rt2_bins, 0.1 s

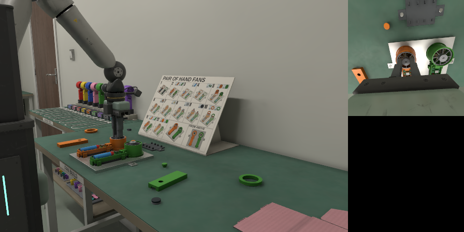R 42 -398 65, 0 0 -100, -100 0 0, 21. Base. Camera -834 82 304, 75 -64 -18, -65 -76 -1

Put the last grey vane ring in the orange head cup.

0 128 128 126 128 128 128 255 128 128 128
